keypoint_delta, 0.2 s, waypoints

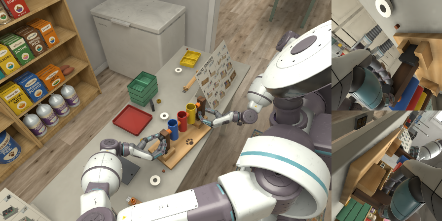R 162 1000 829, -72 1 69, -69 6 -72, 24, tips 23 33 153, 33 77 155, 10 77 154. L -82 924 600, 70 0 72, -62 -49 60, 18, tips 22 -36 153, 34 -74 154, 9 -76 154. Base. Camera 1907, -4 76 65, 100 6 0

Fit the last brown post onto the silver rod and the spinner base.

R497500496490501489510498511t501523494i498486495m499489495 L500500500510508491491493509t502478494i498510496m499511496 B500500500
